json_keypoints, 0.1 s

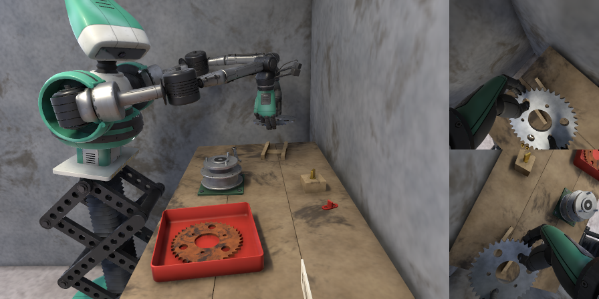R 604 133 961, 11 63 -77, -14 -75 -64, 10, tips 15 38 123, 23 65 125, 7 61 126, -10 42 56, -22 42 51. L 624 246 965, -11 -64 -76, -14 -75 65, 10, tips 15 -44 123, 23 -71 126, 6 -67 126, -10 -43 56, -22 -41 51. Base. Camera 544 -1011 1249, -10 94 -32, 99 9 -7
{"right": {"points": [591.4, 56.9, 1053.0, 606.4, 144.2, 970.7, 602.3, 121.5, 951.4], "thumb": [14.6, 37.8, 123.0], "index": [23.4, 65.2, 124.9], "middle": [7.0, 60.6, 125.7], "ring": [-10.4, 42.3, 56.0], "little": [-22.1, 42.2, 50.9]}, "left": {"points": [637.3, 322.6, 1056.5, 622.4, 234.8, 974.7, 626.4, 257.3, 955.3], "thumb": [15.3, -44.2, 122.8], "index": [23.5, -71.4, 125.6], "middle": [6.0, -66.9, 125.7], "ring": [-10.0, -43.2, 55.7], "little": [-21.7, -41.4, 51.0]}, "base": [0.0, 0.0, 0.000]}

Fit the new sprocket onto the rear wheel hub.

{"right": {"points": [589.8, 57.1, 1081.9, 604.1, 139.9, 995.7, 601.4, 124.7, 983.0], "thumb": [14.9, 44.2, 121.1], "index": [23.0, 59.1, 123.8], "middle": [6.3, 52.7, 121.8], "ring": [-10.6, 42.5, 55.9], "little": [-21.7, 42.2, 50.7]}, "left": {"points": [637.4, 321.9, 1085.6, 622.9, 238.4, 1000.0, 625.6, 253.4, 987.2], "thumb": [16.1, -50.1, 120.7], "index": [22.9, -66.2, 124.8], "middle": [5.6, -61.3, 122.9], "ring": [-10.2, -43.5, 55.5], "little": [-21.0, -40.5, 51.8]}, "base": [0.0, 0.1, 0.000]}
